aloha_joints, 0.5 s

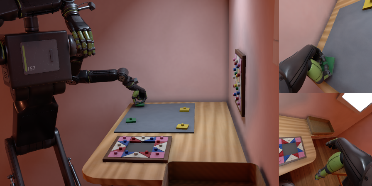R joints 118 6 -81 96 -99 98 -91, 418 76 1198, 0 0 -100, 100 0 0, 96, tips 15 -12 123, 21 106 124, 4 106 125, -13 107 122, -28 104 102. L joints -54 5 66 118 22 -66 49, -25 603 800, -1 -1 -100, 6 -100 1, 2, tips 18 -33 106, 18 -58 108, 7 -43 72, -10 -40 63, -21 -39 58. Torso joints 440. Base. Camera 1556 -438 1311, -81 54 -23, 56 83 -6
[-0.935, 0.081, 1.147, 2.054, 0.380, -1.146, 0.851, 0.02, 0.018, -0.033, 0.106, 0.018, -0.058, 0.108, 0.007, -0.043, 0.072, -0.010, -0.040, 0.063, -0.021, -0.039, 0.058, 2.051, 0.100, -1.422, 1.683, -1.721, 1.719, -1.583, 1.00, 0.015, -0.012, 0.123, 0.021, 0.106, 0.124, 0.004, 0.106, 0.125, -0.013, 0.107, 0.122, -0.028, 0.104, 0.102, 0.440, 0.000, 0.000, 0.000]

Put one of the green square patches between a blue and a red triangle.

[-0.952, 0.110, 1.104, 2.246, 0.399, -1.244, 0.827, 0.00, 0.017, -0.036, 0.104, 0.019, -0.052, 0.105, 0.007, -0.043, 0.067, -0.010, -0.040, 0.059, -0.020, -0.039, 0.053, 2.051, 0.100, -1.422, 1.683, -1.721, 1.719, -1.583, 1.00, 0.015, -0.012, 0.123, 0.021, 0.106, 0.124, 0.004, 0.106, 0.125, -0.013, 0.107, 0.122, -0.028, 0.104, 0.102, 0.440, 0.000, 0.000, 0.000]
